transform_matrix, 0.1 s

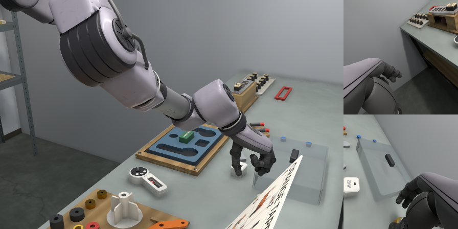R 285 -581 91, 0 0 -100, 64 -77 0, 37, tips 15 21 124, 23 72 125, 5 73 125, -11 40 66, -27 37 60. L 622 -33 134, 0 0 -100, -100 0 0, 96, tips 15 12 123, 26 -105 124, 5 -106 125, -16 -106 122, -40 -102 103. Base. Camera -484 -767 569, 81 43 -40, 47 -88 1
right matrix: 0.772 0.635 0.003 0.285 0.635 -0.772 0.002 -0.581 0.004 0.001 -1.000 0.091; gripper: 0.037; thumb: 0.015 0.021 0.124; index: 0.023 0.072 0.125; middle: 0.005 0.073 0.125; ring: -0.011 0.040 0.066; little: -0.027 0.037 0.060
left matrix: 0.000 -1.000 0.000 0.622 -1.000 0.000 -0.001 -0.033 0.001 0.000 -1.000 0.134; gripper: 0.096; thumb: 0.015 0.012 0.123; index: 0.026 -0.105 0.124; middle: 0.005 -0.106 0.125; ring: -0.016 -0.106 0.122; little: -0.040 -0.102 0.103
base: 0.000 0.000 0.000

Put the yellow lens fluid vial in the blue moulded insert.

right matrix: 0.849 0.529 0.003 0.259 0.529 -0.849 0.001 -0.617 0.004 0.001 -1.000 0.079; thumb: 0.015 0.020 0.125; index: 0.023 0.072 0.126; ring: -0.011 0.040 0.067
left matrix: 0.000 -1.000 0.000 0.622 -1.000 0.000 0.000 -0.033 0.000 0.000 -1.000 0.134
